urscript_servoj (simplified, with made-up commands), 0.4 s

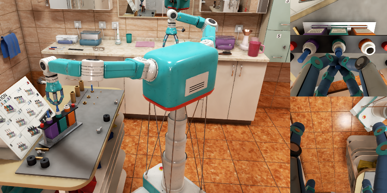R joints 86 77 -54 112 -70 105 149, 390 -300 319, 0 0 -100, 0 100 0, 126, tips 0 -73 123, 72 0 123, 0 72 123, -72 0 123. L joints 94 123 -104 96 -76 84 -34, 257 663 210, -3 1 -100, 92 -38 -3, 4, tips 0 8 123, 9 0 123, 0 -9 123, -8 0 123. Torso joints 495. Base. Camera -944 1055 868, 68 -56 -47, -64 -77 0
right: servoj([1.4950, 1.3364, -0.9512, 1.9555, -1.2136, 1.8377, 2.5966])
right: rq_move(0)
right: set_thumb([0.000, -0.073, 0.123])
right: set_index([0.072, 0.000, 0.123])
right: set_middle([0.000, 0.072, 0.123])
right: set_ring([-0.072, 0.000, 0.123])
left: servoj([1.6380, 2.1426, -1.8176, 1.6707, -1.3178, 1.4612, -0.5995])
left: rq_move(247)
left: set_thumb([0.000, 0.008, 0.123])
left: set_index([0.009, 0.000, 0.123])
left: set_middle([0.000, -0.009, 0.123])
left: set_ring([-0.008, 0.000, 0.123])
set_torso([0.495])
set_base([0.000, 0.000, 0.0000])

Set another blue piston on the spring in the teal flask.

left: servoj([1.6190, 2.1382, -1.8420, 1.6799, -1.3166, 1.4162, -0.5989])
left: rq_move(255)
left: set_thumb([0.000, -0.006, 0.113])
left: set_index([-0.011, 0.000, 0.109])
left: set_middle([0.000, 0.014, 0.106])
left: set_ring([0.013, 0.000, 0.108])
set_base([0.000, 0.000, -0.0001])
